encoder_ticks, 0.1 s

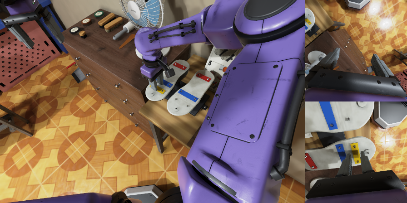R joints 120 37 40 95 -47 -70 17, 533 -234 180, 0 0 -100, -69 72 0, 28. L joints 140 -3 23 61 17 -97 51, 589 100 416, 0 0 -100, 0 100 0, 94. Torso joints 811. Base. Camera 111 -238 681, 56 5 -83, -10 -99 -13
3411,2474,2506,3133,1513,1250,2239,28,3646,2011,2306,2747,2245,948,2629,94,811,0,0,2048

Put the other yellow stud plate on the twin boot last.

3500,2534,2493,3201,1541,1187,2215,33,3647,2010,2306,2748,2245,949,2630,94,811,0,0,2048
